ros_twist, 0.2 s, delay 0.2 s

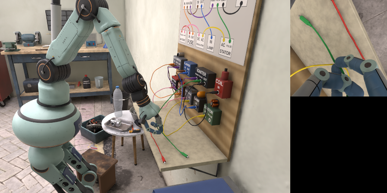R 476 -242 59, 46 -9 -88, -50 80 -34, 11, tips 0 28 100, 6 -2 141, -6 -1 142. Base. Camera 329 -1035 547, 9 92 -37, 100 -9 1

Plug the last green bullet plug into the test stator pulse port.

twist: {linear: {x: 0.000, y: 0.000, z: 0.000}, angular: {x: 0.00, y: 0.00, z: 0.00}}
gripper: {position: 0.023}
thumb: {thumb_x: 0.000, thumb_y: 0.004, thumb_z: 0.008}
index: {index_x: 0.101, index_y: 0.054, index_z: 0.056}
middle: {middle_x: -0.101, middle_y: 0.057, middle_z: 0.057}
cmd_vel: {linear: {x: 0.000, y: 0.000}, angular: {z: 0.00}}
